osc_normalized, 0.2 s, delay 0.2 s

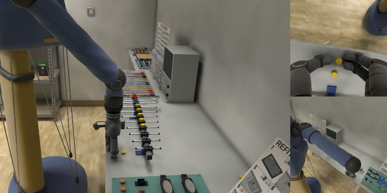R 4 -786 3, -1 1 -100, 49 87 0, 25, tips 0 -25 159, 15 23 160, -15 23 160. Base. Camera -588 -1599 676, 64 67 -37, 74 -67 6

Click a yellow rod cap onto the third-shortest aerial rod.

[0.000, 0.000, 0.000, 0.000, 0.000, 0.000, 0.80, 0.000, 0.022, 0.000, 0.000, -0.015, 0.000, 0.000, -0.016, -0.001, 0.000, 0.000, 0.000]
